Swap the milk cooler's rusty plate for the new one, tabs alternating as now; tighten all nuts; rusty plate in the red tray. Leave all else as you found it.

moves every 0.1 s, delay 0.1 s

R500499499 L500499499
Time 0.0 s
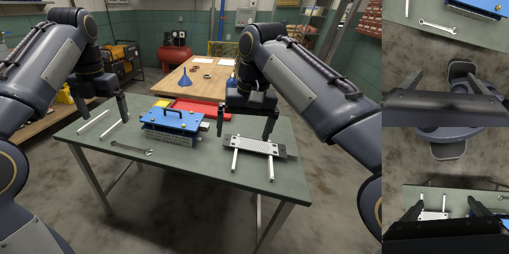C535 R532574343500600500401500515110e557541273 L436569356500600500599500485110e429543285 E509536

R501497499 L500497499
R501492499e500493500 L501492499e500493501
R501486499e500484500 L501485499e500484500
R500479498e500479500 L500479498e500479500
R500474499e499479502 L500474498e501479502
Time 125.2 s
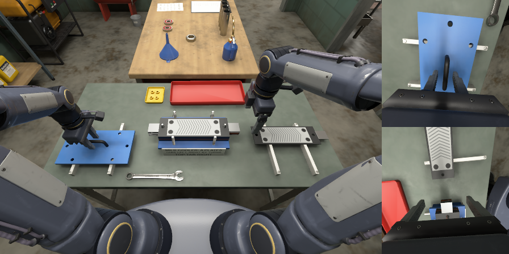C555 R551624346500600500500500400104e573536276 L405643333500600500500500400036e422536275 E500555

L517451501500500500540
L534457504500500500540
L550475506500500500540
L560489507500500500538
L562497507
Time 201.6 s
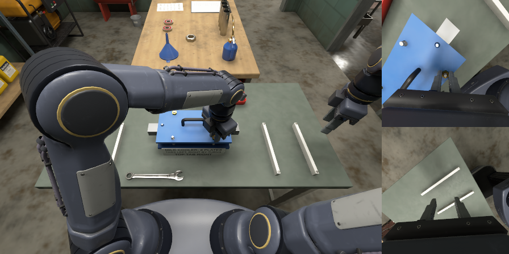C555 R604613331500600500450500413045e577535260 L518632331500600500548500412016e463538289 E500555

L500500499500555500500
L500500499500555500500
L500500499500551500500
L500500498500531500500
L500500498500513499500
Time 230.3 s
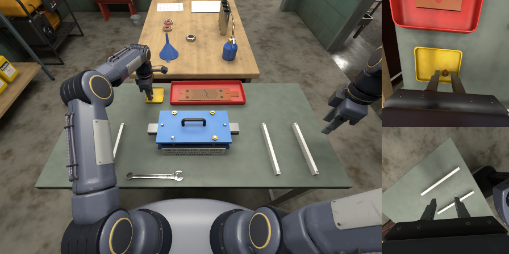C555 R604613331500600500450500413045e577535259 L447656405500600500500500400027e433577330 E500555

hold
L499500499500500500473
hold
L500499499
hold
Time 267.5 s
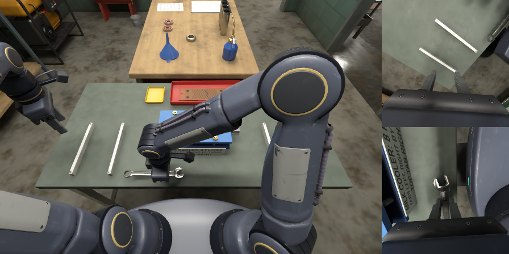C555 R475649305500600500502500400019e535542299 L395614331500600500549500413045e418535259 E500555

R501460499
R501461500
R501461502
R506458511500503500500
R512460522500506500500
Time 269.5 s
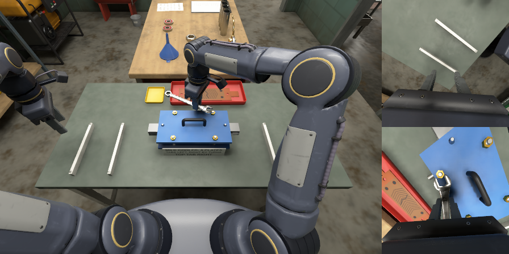C555 R503630366500600500454500411019e551548309 L395614331500600500549500413045e418535258 E500555

hold
hold
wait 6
R497502496500495500500
R494506493500490500500
R496506495500492501500
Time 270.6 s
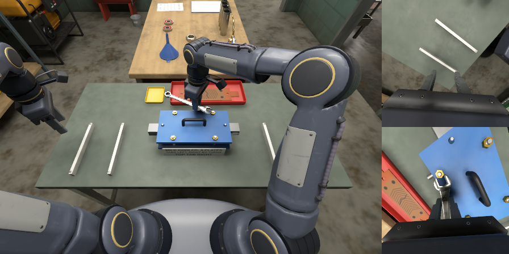C555 R502630366500600500456500410019e551548309 L395614331500600500549500413045e418535258 E500555

R501503498
R505501498
R506499498
R508498498
R512499498500500499500
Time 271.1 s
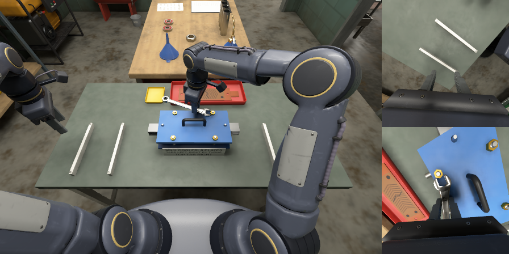C555 R502633364499600500463500407019e552549309 L395614331500600500549500413045e418535258 E500555

R515499498
R510499498
R505499498
hold
hold
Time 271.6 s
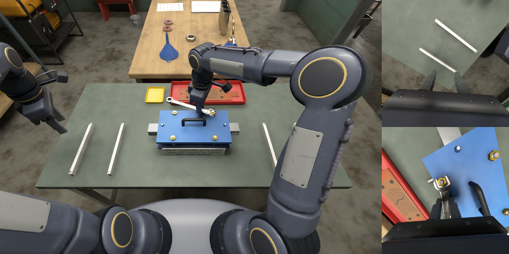C555 R506633364500600500463500407019e554548308 L395614331500600500549500413045e418535258 E500555

hold
R502499502500504500500
R504499505500508500500
R504499505500509500500
R504499505501508500500
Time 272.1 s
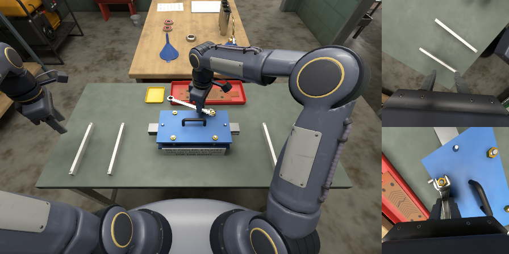C555 R507633365500600499458499409019e554548308 L395614331500600500549500413045e418535259 E500555

R505499506501509500500
R505499507502511500500
R506499507502511500500
R501499499500499500500
R501499499500497500500
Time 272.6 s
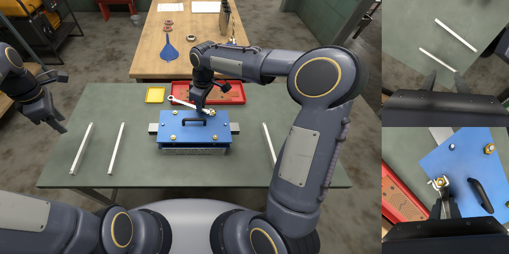C555 R507633365500600498453498412020e554548309 L395614331500600500549500413045e418535259 E500555

hold
R502499500
hold
R502499500501499500500
R502499499502496500500
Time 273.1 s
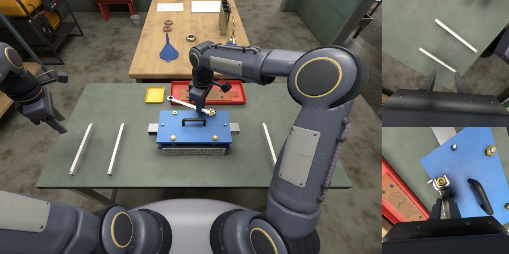C555 R507633365500600498456498410019e554548309 L395614331500600500549500413045e418535259 E500555

R500499498503494500500
R495499499
R489498501
R487496502
R490491501
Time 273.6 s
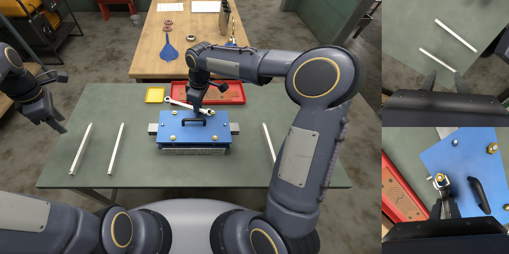C555 R503632365500600500461500408019e553548309 L395614331500600500549500413045e418535259 E500555

R494484501
R493475493500495500500
R488467480500487500500
R480470467500478500500
R473485456500471500500
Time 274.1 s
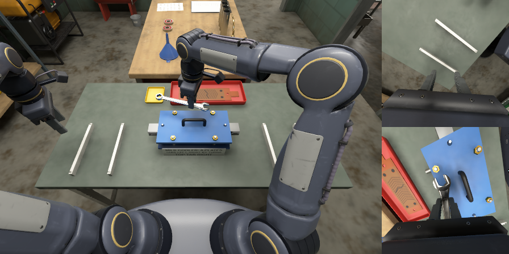C555 R497620360500600501474501403019e551546306 L395614331500600500549500413045e418535258 E500555

R469496450500467500500
R469499449500466500500
R468500448500464500500
R468500449499465500500
R471506453499466501500
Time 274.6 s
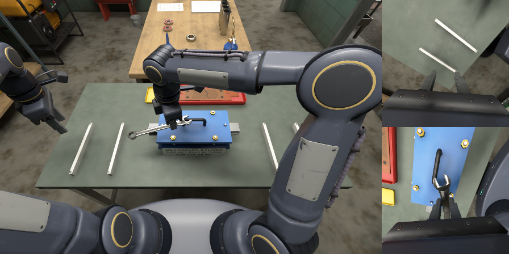C555 R480619333501600501537501407019e549542300 L395614331500600500549500413045e418535259 E500555

R476519460500468501500
R484526472500475500500
R494523488
R499516496499497501500
hold
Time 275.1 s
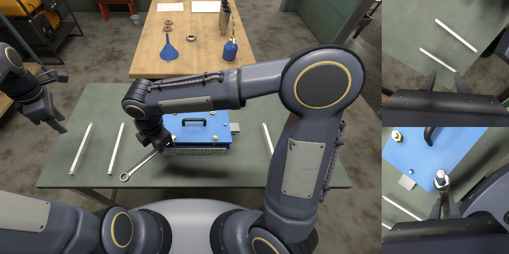C555 R471629318501600501572500430019e542543302 L395614331500600500549500413045e418535259 E500555

hold
hold
R501499500
hold
hold
hold
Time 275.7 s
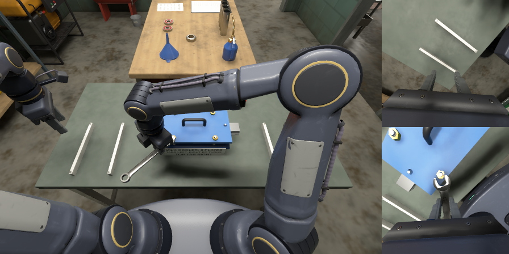C555 R471630318500600500572500430019e542544302 L395614331500600500549500413045e418535259 E500555

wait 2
R503502493500496500500
R505505488500492499500
R505505491500493499500
R503503498
R503502502499500500500
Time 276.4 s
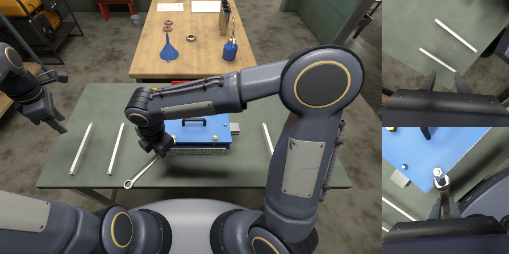C555 R472632316501600500577499436019e543543302 L395614331500600500549500413045e418535259 E500555

R503500504
R504499506
R506499509
R505499508
R505499506
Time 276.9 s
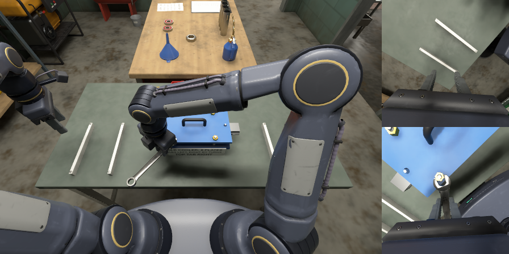C555 R473633318501600499577499437019e544544303 L395614331500600500549500413045e418535259 E500555

R503499503
hold
hold
R499499501500504500500
R497498503500508500500
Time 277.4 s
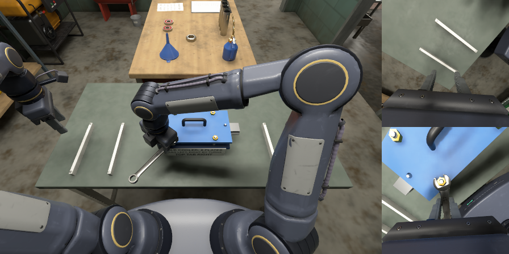C555 R474633320501600499577499437019e544545304 L395614331500600500549500413045e418535259 E500555

R496498503501508501500
R496499504501509501500
R495499505501511501500
R500499500500500500500
hold
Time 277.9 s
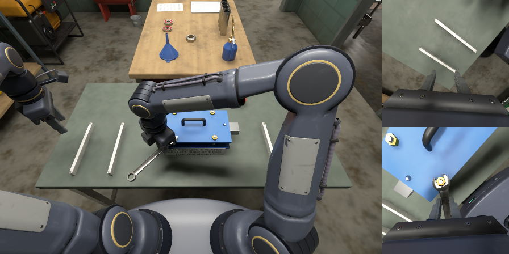C555 R473633321502600498572497430020e542545305 L395613331500600500549500413045e417535259 E500555

hold
hold
hold
R500499500500501501500
R501499499501498502500
R501499498501496502500
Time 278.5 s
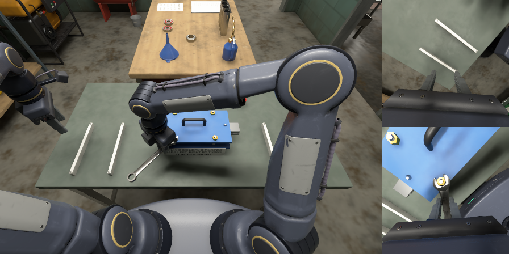C555 R474633321502600498574497433019e543545304 L395614331500600500549500413045e418535259 E500555

R499499494501496502500
R497498489
R495496486
R495494487
R497488491
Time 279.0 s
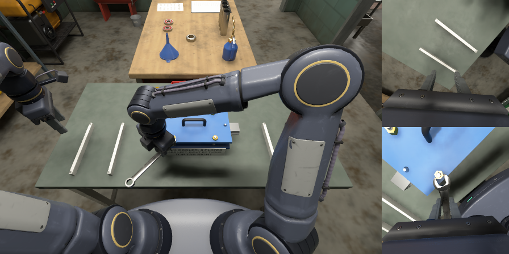C555 R472632316500600500577500436019e543544303 L395614331500600500549500413045e418535259 E500555

R499480497500501500500
R500471507500508501500
R500467520500518501500
R501477535500531500500
R500491547500541500500
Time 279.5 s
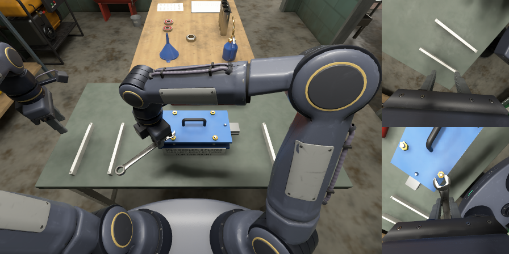C555 R471619321499600500563500422019e544542300 L395614331500600500549500413045e418535259 E500555

R500499552500545500500
R501499551500545500500
R500499553501547500500
R500499552501546500500
R500499552500545500500
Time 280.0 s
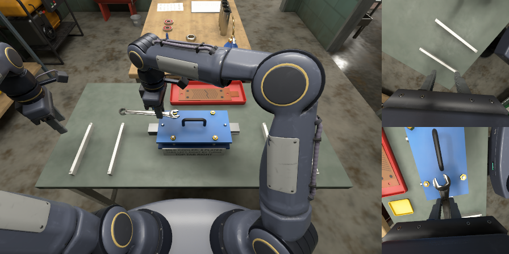C555 R471618350500600500482500402019e536547306 L395614331500600500549500413045e418535259 E500555

R500502551500545501500
R500513542501543500500
R500523531501538500500
R501525516501522500500
R501520504
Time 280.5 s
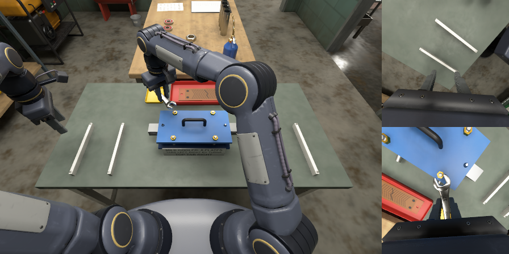C555 R470626372500600499419500441019e524558315 L395614331500600500549500413045e418535258 E500555

R501510499
R501503498500500501500
R501499499
hold
hold
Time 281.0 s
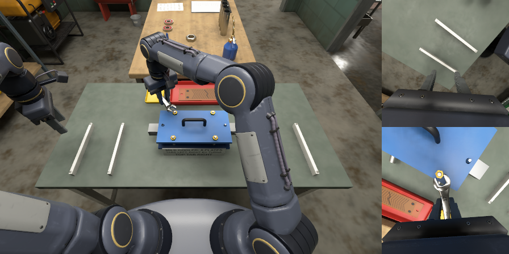C555 R470630373499600500418499443019e524560316 L395614331500600500549500413045e418535258 E500555

hold
R501499499501500500500
hold
hold
R499502502500504500500
R499505505499507501500
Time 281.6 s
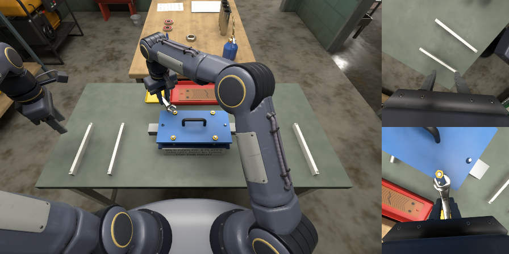C555 R470630373499600500417500444019e524560316 L395614331500600500549500413045e418535258 E500555

R500505503500505501500
R502503500
R503500496
R505499495500500500500
R507498494
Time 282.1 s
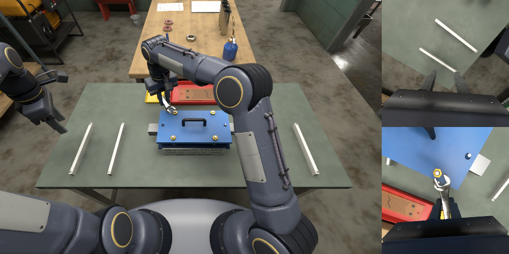C555 R470632374499600500414499449019e524561317 L395614331500600500549500413045e418535258 E500555

R508499492
R507499493
R506499493
R504499495
hold
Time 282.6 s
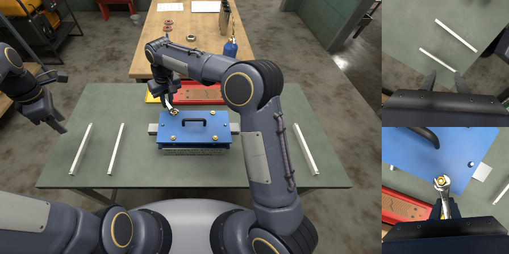C555 R474632371499600500414499449019e527558315 L395614331500600500549500413045e418535258 E500555

hold
R504499500499504500500
R506499502499508500500
R507499502500509500500
R507499502501509500500
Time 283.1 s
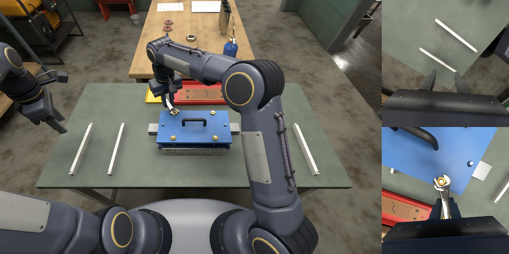C555 R474633371499600499412498453019e527557315 L395614331500600500549500413045e418535258 E500555

R508498502501510500500
R508498502500512500500
R501499499500499500500
hold
hold
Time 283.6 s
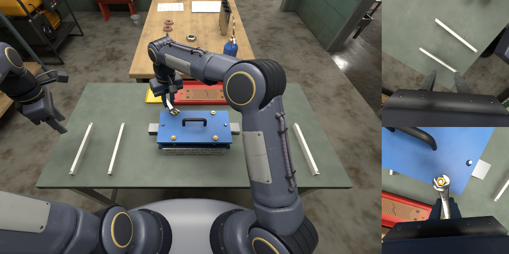C555 R474633371498600499411498454019e528557315 L395614331500600500549500413045e418535258 E500555

hold
hold
R502499498501498499500
R500499498501495499500
R497499501500496499500
R494498505
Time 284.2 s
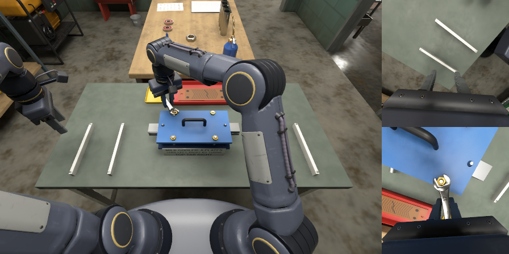C555 R474633371498600500413499451019e527557315 L395614331500600500549500413045e418535258 E500555

R491497508
R491494508
R494487505
R499480501501498500500
R507471492501490500500
